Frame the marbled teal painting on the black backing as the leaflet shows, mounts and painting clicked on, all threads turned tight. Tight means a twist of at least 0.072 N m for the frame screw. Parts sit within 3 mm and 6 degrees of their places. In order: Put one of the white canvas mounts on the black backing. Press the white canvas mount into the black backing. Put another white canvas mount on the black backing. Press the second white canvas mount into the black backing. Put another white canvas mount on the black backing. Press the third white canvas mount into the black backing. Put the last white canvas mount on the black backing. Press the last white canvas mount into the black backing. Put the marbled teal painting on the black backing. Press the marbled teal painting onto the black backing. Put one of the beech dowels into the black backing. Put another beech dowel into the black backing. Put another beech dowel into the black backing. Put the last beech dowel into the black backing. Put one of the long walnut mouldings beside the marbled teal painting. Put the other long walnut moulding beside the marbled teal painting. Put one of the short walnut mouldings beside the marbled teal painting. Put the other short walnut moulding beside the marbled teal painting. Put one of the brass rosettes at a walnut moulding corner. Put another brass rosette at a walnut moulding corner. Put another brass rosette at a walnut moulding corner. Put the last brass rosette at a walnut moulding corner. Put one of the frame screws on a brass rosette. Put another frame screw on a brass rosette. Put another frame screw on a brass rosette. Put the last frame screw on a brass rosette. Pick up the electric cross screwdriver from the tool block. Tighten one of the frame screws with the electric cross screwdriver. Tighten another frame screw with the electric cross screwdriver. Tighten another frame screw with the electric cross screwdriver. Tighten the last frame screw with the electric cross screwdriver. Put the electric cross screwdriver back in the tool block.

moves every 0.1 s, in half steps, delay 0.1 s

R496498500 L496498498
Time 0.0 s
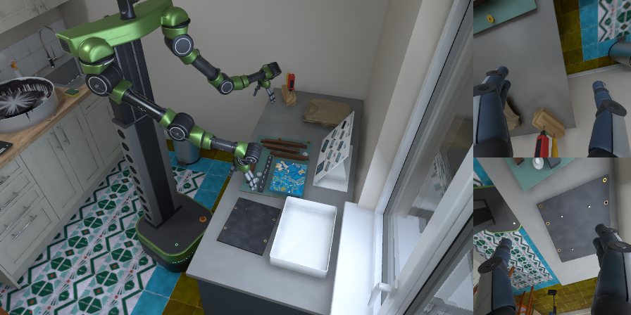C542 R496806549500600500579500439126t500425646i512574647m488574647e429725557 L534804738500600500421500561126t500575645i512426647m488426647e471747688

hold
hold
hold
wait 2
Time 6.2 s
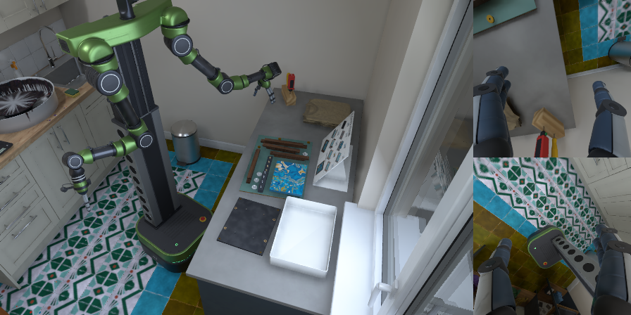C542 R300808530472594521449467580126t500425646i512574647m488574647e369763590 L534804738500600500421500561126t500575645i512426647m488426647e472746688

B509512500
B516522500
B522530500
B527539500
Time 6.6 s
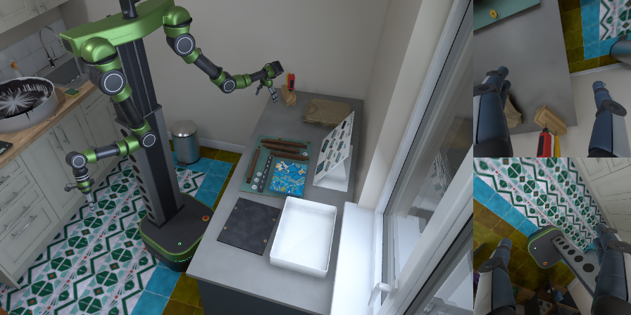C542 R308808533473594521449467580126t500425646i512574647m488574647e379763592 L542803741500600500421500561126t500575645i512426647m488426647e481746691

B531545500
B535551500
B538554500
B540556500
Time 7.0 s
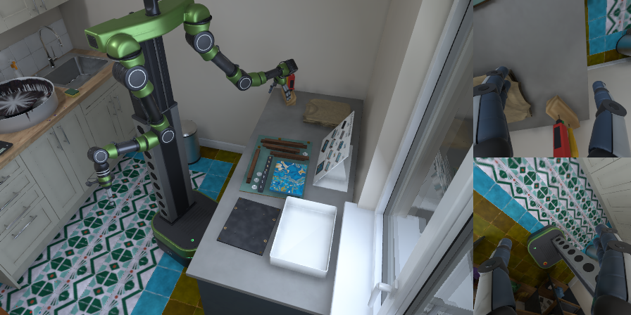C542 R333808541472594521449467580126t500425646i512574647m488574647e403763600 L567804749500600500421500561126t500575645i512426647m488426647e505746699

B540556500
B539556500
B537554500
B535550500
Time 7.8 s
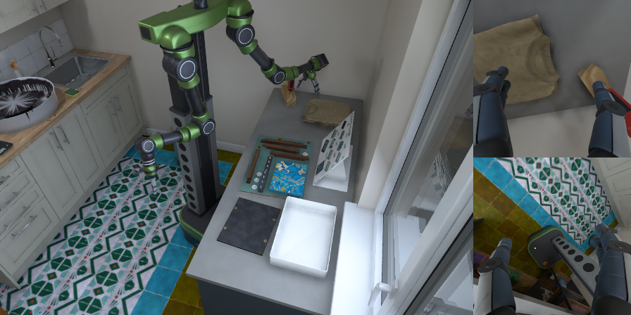C542 R380807555472594521449467580126t500425646i512574647m488574647e448763614 L614805763499600500421500561126t500575645i512426647m488426647e550746713

B508512500
hold
hold
hold
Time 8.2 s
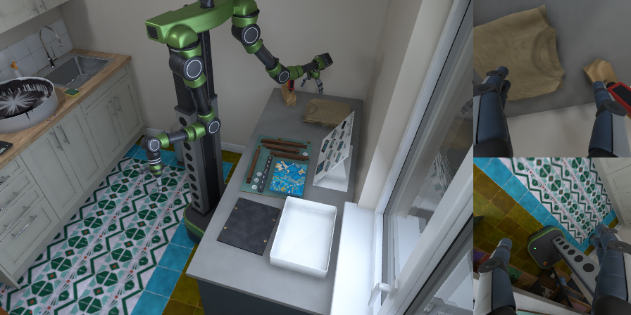C542 R383808556472594521449467580126t500425646i512574647m488574647e452763615 L617804764500600500421500561126t500575645i512426647m488426647e554747714

hold
hold
hold
hold
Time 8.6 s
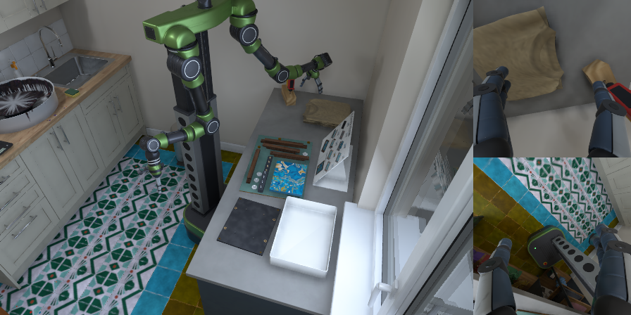C542 R383808556472594521449467580126t500425646i512574647m488574647e452763615 L617804764500600500421500561126t500575645i512426647m488426647e554746714

hold
hold
L497524483502490501500t500497500i500504500m500504500
L498554466502482501500t500488500i500512500m500512500
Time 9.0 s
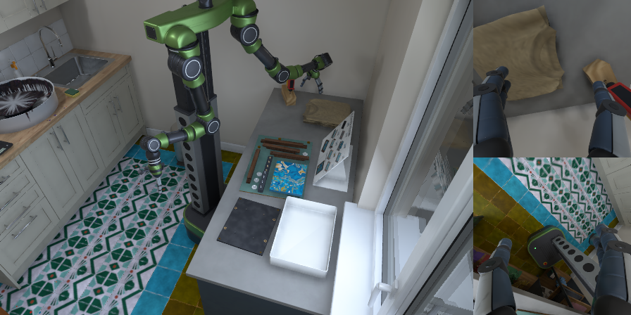C542 R383808556472594521449467580126t500425646i512574647m488574647e452763615 L617805764500600500420500560126t500575646i512427647m488427647e554746714

L498582439502474501500t500488500i500512500m500512500
R500500500 L493594417503470499500t500489500i500511500m500511500
L485596396504470497500t500489500i500511500m500511500
L479594384504470497500t500489500i500511500m500511500
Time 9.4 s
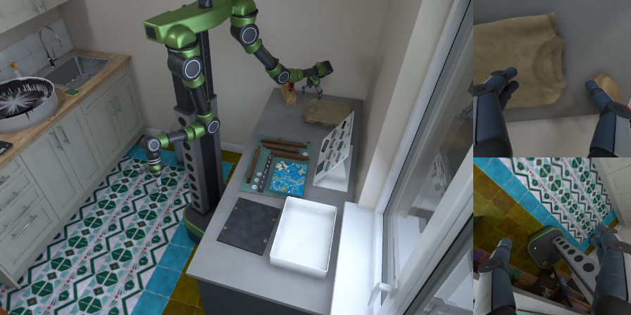C542 R383808556472594521449467580126t500425646i512574647m488574647e452763615 L617819753499600502412499548101t500560646i512442647m488442647e554747710

L476590378504472497500t500489500i500511500m500511500
L476584376503470495500t500489500i500511499m500511499
L477580374501470494500t500489496i500511495m500511495
L479576371499466493500t500489491i500512490m500512490
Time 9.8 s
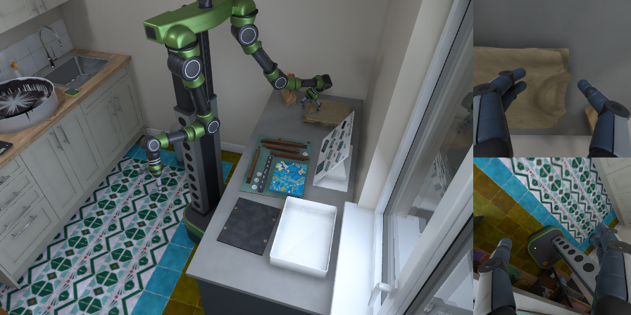C542 R383808556472594521449467580126t500425646i512574647m488574647e452763615 L614831736501600504407499536077t500548646i512454646m488454646e551751704

L481568367498462490500t500488485i500513485m500513485
L481560363496454489500t500488487i500511488m500511488
L485544358492442485500t500489492i500510493m500510493
L488528355488432483500t500489497i500510498m500510498
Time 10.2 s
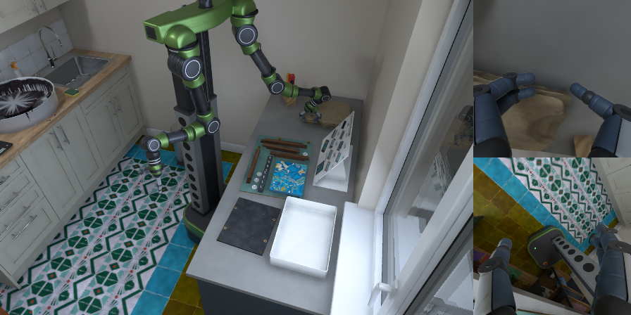C542 R383808556472594521449467580126t500425646i512574647m488574647e452763615 L611843713506600504401506511043t500531631i512471631m488471631e546755695

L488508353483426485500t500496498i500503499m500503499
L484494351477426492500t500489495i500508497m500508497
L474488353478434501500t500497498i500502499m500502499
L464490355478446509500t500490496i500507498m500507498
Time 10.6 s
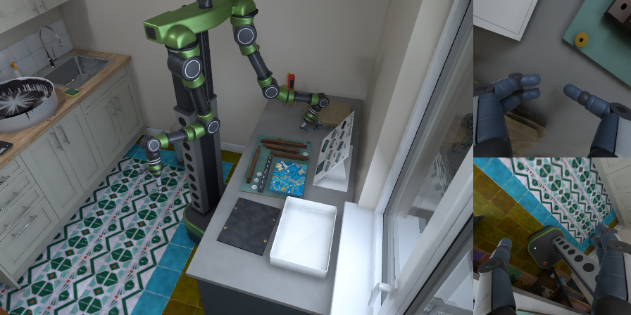C542 R383808556472594521449467580126t500425646i512574647m488574647e452763615 L609844690511599499405511472026t500521627i512478629m488478629e538759690

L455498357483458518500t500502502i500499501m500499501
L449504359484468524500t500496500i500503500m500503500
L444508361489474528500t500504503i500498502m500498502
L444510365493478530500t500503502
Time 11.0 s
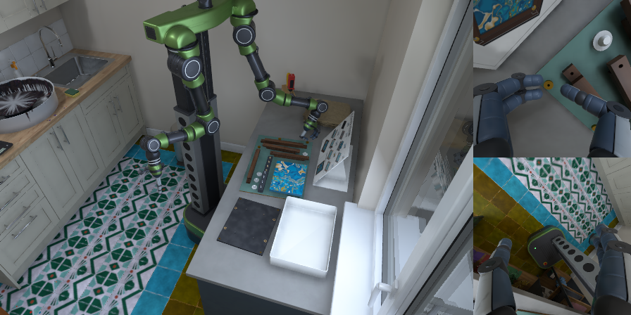C542 R383808556472594521449467580126t500425646i512574647m488574647e452763615 L601844667501600493412498452022t500519628i512480630m488480630e535760686

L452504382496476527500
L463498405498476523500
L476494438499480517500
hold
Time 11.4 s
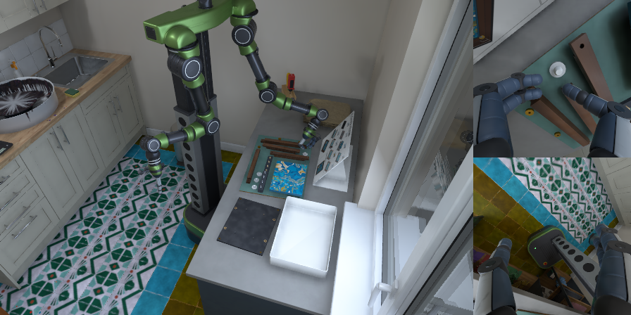C542 R383808556472594521449467580126t500425646i512574647m488574647e452763615 L595845651489599491420486442027t500523629i512479631m488479631e537759681

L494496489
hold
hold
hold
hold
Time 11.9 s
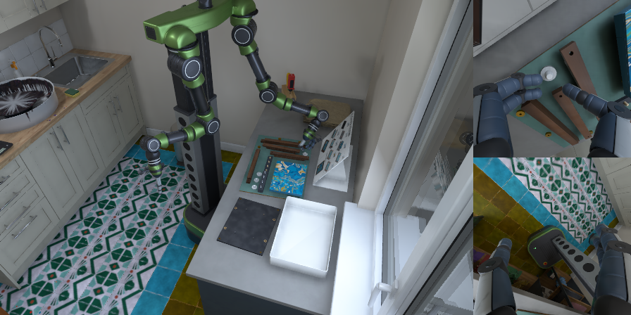C542 R383808556472594521449467580126t500425646i512574647m488574647e452763615 L594844649487599491422484440027t500523629i512478631m488479631e537759681

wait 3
L499512502
L498526504501500498500
L500540504
L498544504
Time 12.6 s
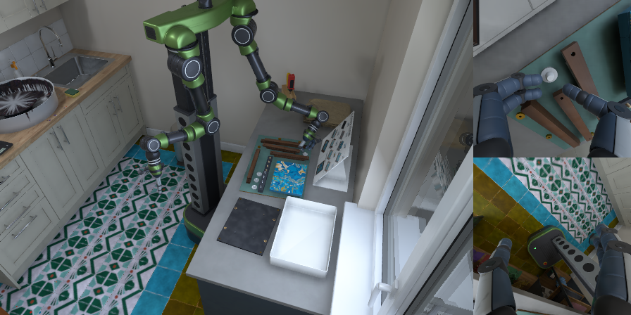C542 R383808556472594521449467580126t500425646i512574647m488574647e452763615 L594848650487599491422484440027t500523629i512478631m488478631e539758681

L499540502
L499532502
L499520502
L497510501
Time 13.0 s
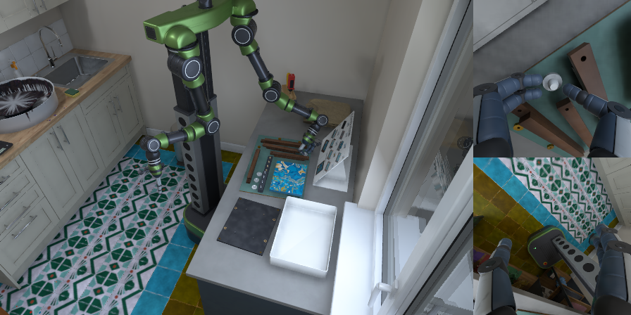C542 R383808556472594521449467580126t500425646i512574647m488574647e452763615 L594853650487599491421484440027t500523629i512478631m488478631e542757680

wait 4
Li500499500m500499500
hold
L498502499
hold
hold
hold
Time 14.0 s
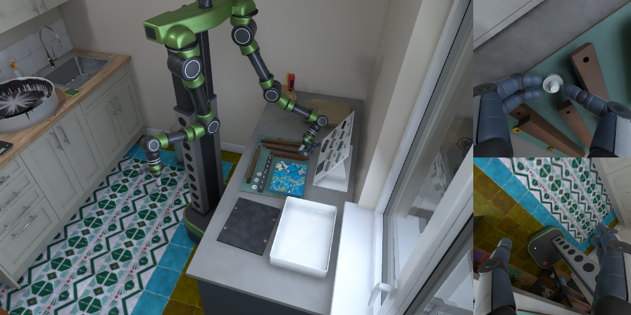C542 R383808556472594521449467580126t500425646i512574647m488574647e452763615 L594854650488599491422485440028t500523629i512478630m488478630e543757680

Lt500496500i500503500m500503500
Lt500495500i500504500m500504500
Lt500495500
Lt500495500i500504501m500504501
Lt500495500i500504501m500504501
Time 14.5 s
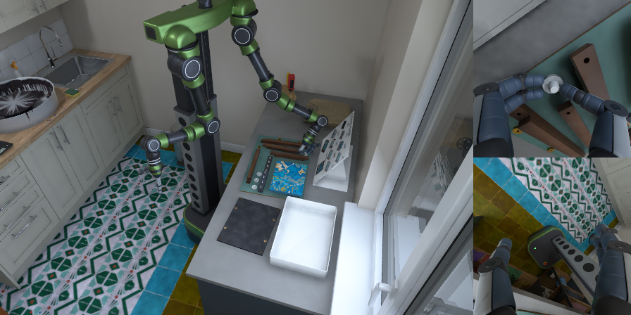C542 R383808556472594521449467580126t500425646i512574647m488574647e452763615 L594854650488599491421485440019t500518630i512481630m488482630e543756680

Lt500495500i500500501m500504501
Lt500500499m500505500
Lt500499499i500501499m500501499
L497502501t500495497i500505498m500504498
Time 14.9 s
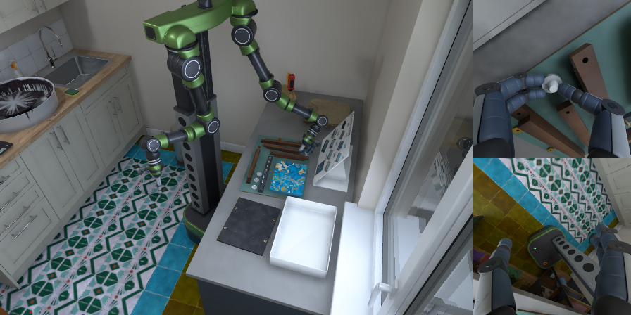C542 R383808556472594521449467580126t500425646i512574647m488574647e452763615 L594854650488599491421485440017t500517629i512481631m488484631e543756680

Lt500490495i500507497m500506496
L497498501t500488493i500509496m500509495
L497490501
L497480501
L497466501
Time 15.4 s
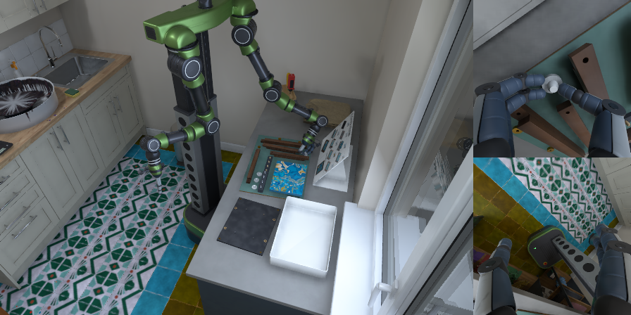C542 R383808556472594521449467580126t500425646i512574647m488574647e452763615 L594854650488599491421485440016t500516629i512482631m488484631e542757680

L497460501
L497468501
hold
hold
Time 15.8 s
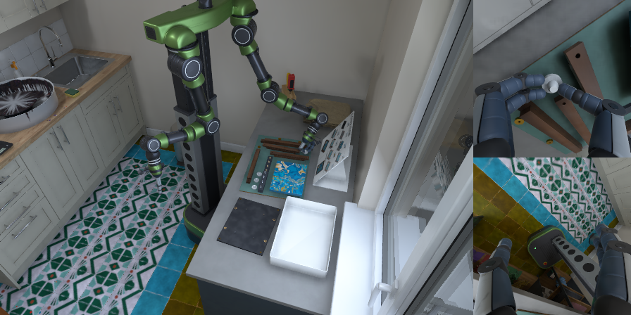C542 R383808556472594521449467580126t500425646i512574647m488574647e452763615 L594848650488599491421485440016t500516629i512482631m488484631e538758681

hold
hold
hold
L497498501
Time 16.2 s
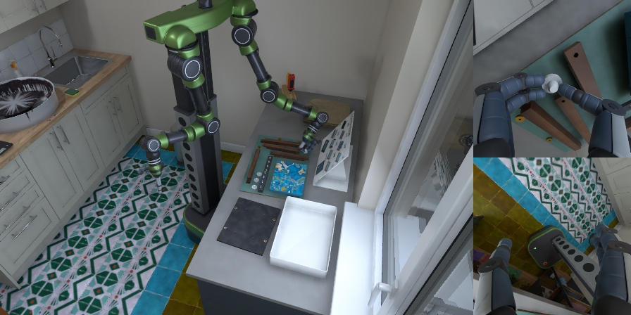C542 R383808556472594521449467580126t500425646i512574647m488574647e452763615 L594848650488599491421485440016t500516629i512482631m488484631e538758681

L492486498
L482466496
L463448485498498499500
L439438469498494499500
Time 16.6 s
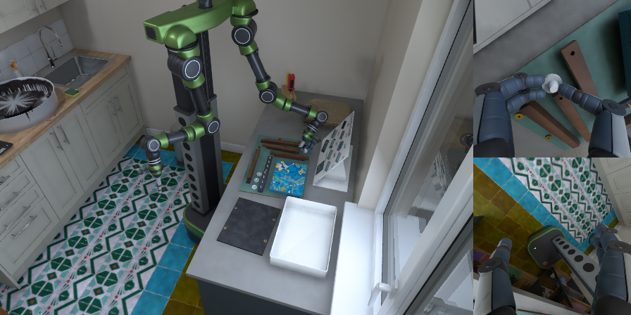C542 R383808556472594521449467580126t500425646i512574647m488574647e452763615 L592844649488599491422485440016t500516629i512482631m488484631e534760681

L417436455500492500500
L405436444500490500500
L406446442500490500500
L414466444499490502500
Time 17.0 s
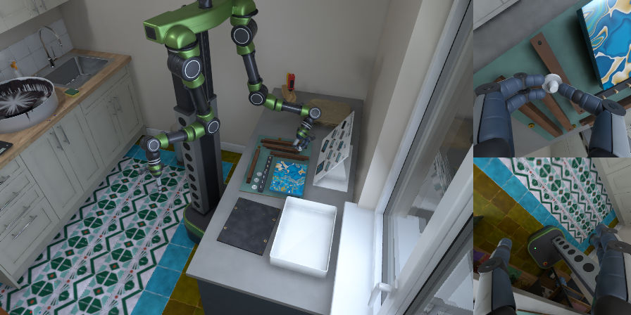C542 R383808556472594521449467580126t500425646i512574647m488574647e452763615 L580835641489599490424485436016t500516629i512481631m488484631e519764683

L434484453499492502500
L458496471
hold
hold
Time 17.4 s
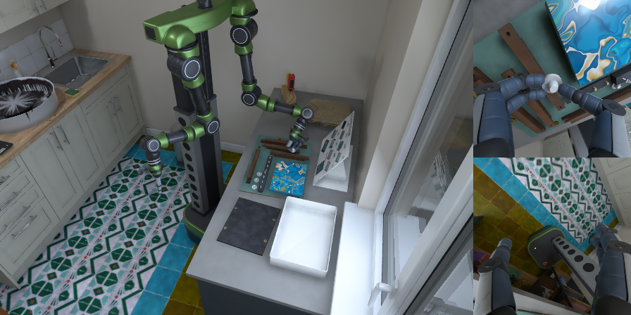C542 R383808556472594521449467580126t500425646i512574647m488574647e452763615 L571833636489599490427485434016t500516629i512481631m488484631e512765685

hold
hold
B500498501
B500492506
L498498499t500489494 B501483512
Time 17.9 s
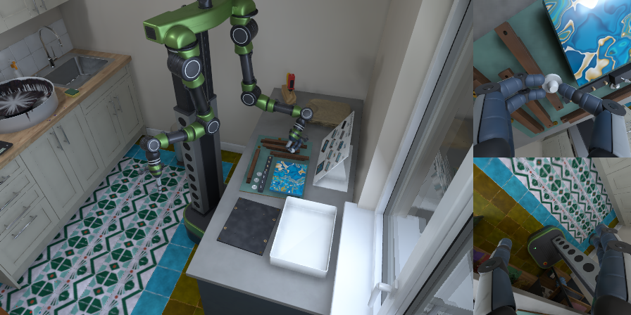C542 R383808555472594521449467580126t500425646i512574647m488574647e452763614 L571833635489599490427485433016t500516629i512481631m488484631e511765684

B502474519
B503465525
B503457531
B504450536
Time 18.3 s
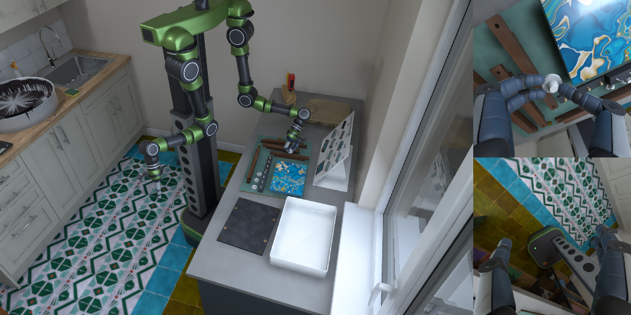C542 R383807541471594519444467576126t500425646i512574647m488574647e447763602 L566833633489599489431484429016t500516629i512482631m488484631e501765676

B504445540
B505440544
B506436547
B506433548
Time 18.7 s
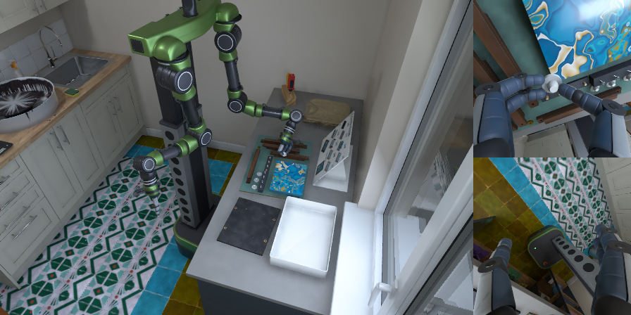C542 R384808517469594516437467570126t500425646i512574647m488574647e443763587 L556833627490599488439485422016t500516629i512482631m488484631e490765666

B506432549
B506432549
B506434549
B506436546
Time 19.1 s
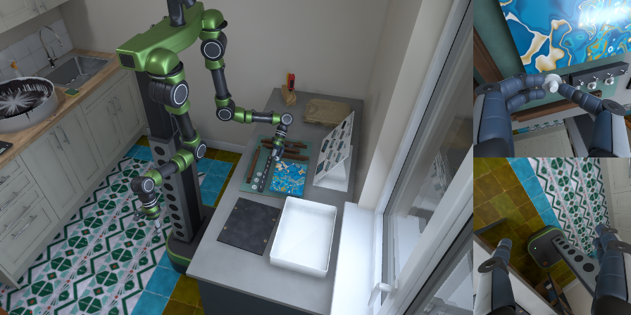C542 R390808484467594511427467561126t500425646i512574647m488574647e438763562 L545833617492599487450485415016t500516629i512482631m488484631e474765646

Lt500489495m500510494 B506440543
B505445540
B504452536
B503458531
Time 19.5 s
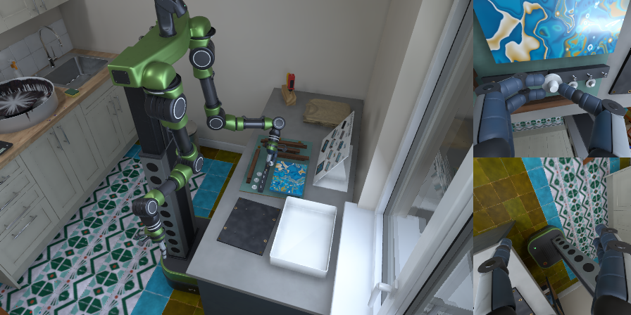C542 R400808452466594507420467550126t500425646i512574647m488574647e437763535 L535833606494599486463485408016t500516630i512482631m488484631e460765623

B502466524
B501475518
B501484512
hold
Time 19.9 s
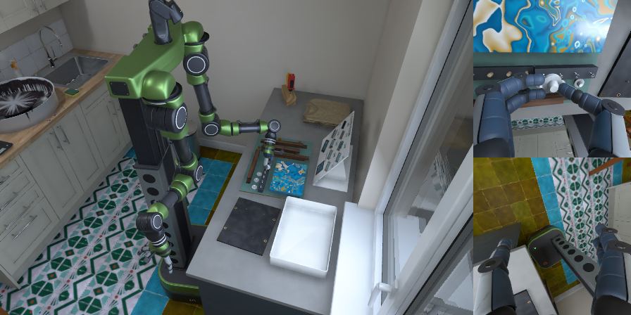C542 R406808439465594505417467545126t500425646i512574647m488574647e438763526 L532833601495599486469485406016t500516630i512482631m488484631e456765615

hold
hold
hold
hold
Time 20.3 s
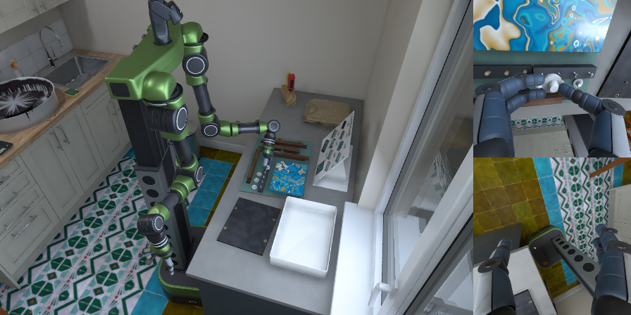C542 R408808438465594504416467544126t500425646i512574647m488574647e438763524 L531833601495599485470485406016t500516630i512482631m488484631e455765614

hold
L491502467
L485506438
L476510400500498500500
